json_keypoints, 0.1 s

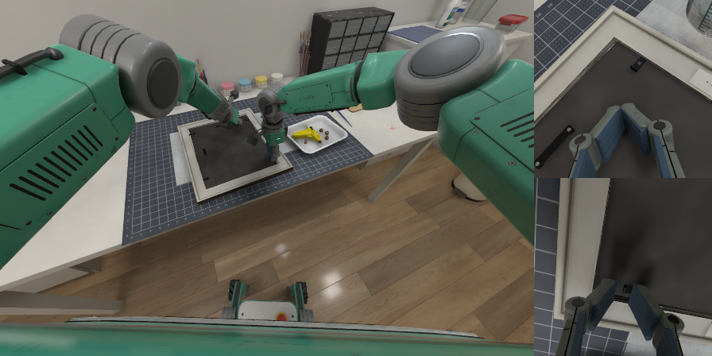R 586 -3 801, -1 -1 -100, 89 45 -1, 16. L 782 155 801, 63 -14 -76, -22 -98 0, 0. Base. Camera 120 3 1278, 60 2 -80, 3 -100 0
{"right": {"points": [586.5, -2.0, 920.9, 569.7, -11.2, 801.1, 601.9, 5.1, 800.7]}, "left": {"points": [706.6, 172.6, 892.6, 779.7, 145.6, 800.8, 784.2, 165.1, 800.8]}, "base": [0.0, 0.0, 0.000]}

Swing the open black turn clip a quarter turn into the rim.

{"right": {"points": [586.9, -2.5, 912.8, 570.2, -11.6, 792.9, 602.4, 4.7, 792.7]}, "left": {"points": [706.0, 172.4, 883.0, 779.2, 145.3, 791.3, 783.6, 164.8, 791.3]}}
